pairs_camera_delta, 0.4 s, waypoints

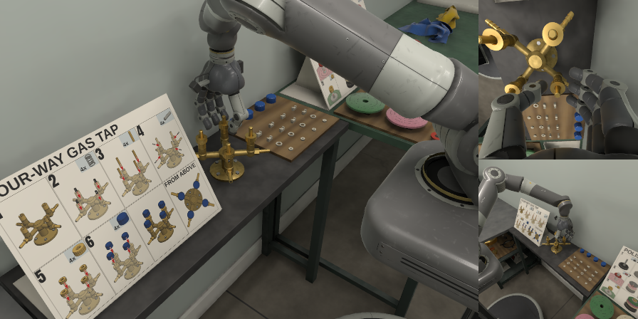R -40 -98 1134, 0 80 61, -70 -43 57, 39, tips 0 -33 176, 30 28 177, 0 30 178, -30 28 177. Base. Camera 727, 0 -79 -61

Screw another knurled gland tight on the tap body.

position x=+0 y=+0 z=+0 rotation rx=-0.1 ry=-10.1 rz=-7.8 grip=+1 thumb thumb_x=+0 thumb_y=+0 thumb_z=+0 index index_x=+0 index_y=+1 index_z=+1 middle middle_x=+0 middle_y=+0 middle_z=+0 ring ring_x=+0 ring_y=+1 ring_z=+0 | base forward=+0 left=+0 turn_left=+0.0
